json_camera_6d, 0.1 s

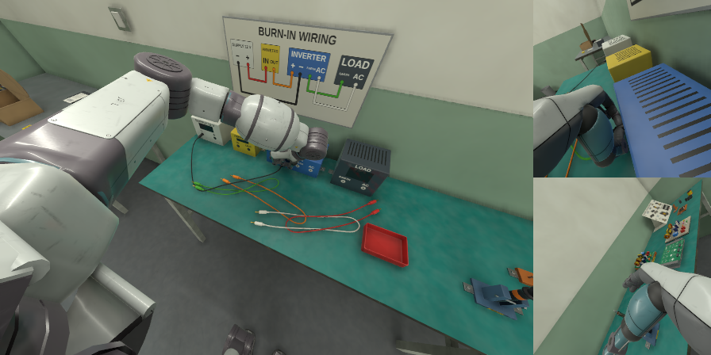R 590 278 185, -2 -64 77, 99 8 9, 119, tips 21 -14 152, 30 130 154, 6 130 155. L 73 -55 808, 7 48 88, 92 30 -24, 0, tips 22 -47 131, 27 -72 135, 9 -56 78. Base. Head 26 51. Camera 622, 0 -63 -77
{"right": {"position": [0.590, 0.278, 0.185], "rotation": [0.125, -0.764, -0.633, 0.992, 0.084, 0.094], "gripper": 0.119, "thumb": [0.021, -0.014, 0.152], "index": [0.030, 0.130, 0.154], "middle": [0.006, 0.130, 0.155]}, "left": {"position": [0.073, -0.055, 0.808], "rotation": [0.383, -0.823, 0.419, 0.921, 0.305, -0.242], "gripper": 0.000, "thumb": [0.022, -0.047, 0.131], "index": [0.027, -0.072, 0.135], "middle": [0.009, -0.056, 0.078]}, "base": [0.000, 0.000, 0.000], "head": [0.453, 0.886]}

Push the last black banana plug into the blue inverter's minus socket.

{"right": {"position": [0.592, 0.278, 0.187], "rotation": [0.126, -0.765, -0.632, 0.992, 0.085, 0.095], "gripper": 0.119, "thumb": [0.021, -0.014, 0.152], "index": [0.030, 0.130, 0.154], "middle": [0.006, 0.130, 0.155]}, "left": {"position": [0.077, -0.058, 0.811], "rotation": [0.389, -0.819, 0.421, 0.918, 0.310, -0.246], "gripper": 0.000, "thumb": [0.027, -0.064, 0.122], "index": [0.031, -0.052, 0.124], "middle": [0.009, -0.056, 0.078]}, "base": [0.000, 0.000, 0.000], "head": [0.452, 0.885]}
